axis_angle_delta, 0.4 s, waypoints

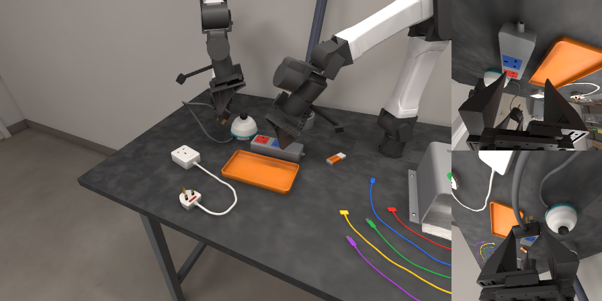R 255 -189 946, 7 27 -96, -84 -50 -20, 49. L 231 20 878, -1 -51 -86, 99 9 -6, 75. Camera 854 188 1297, -69 -42 -58, -48 87 -6

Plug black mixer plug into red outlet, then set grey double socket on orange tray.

right position: -1.1 0.2 0.1; rotation: -0.38 -0.45 0.80 2.9; gripper: 3.9
left position: -3.5 3.4 -1.6; rotation: -0.61 -0.61 -0.51 5.8
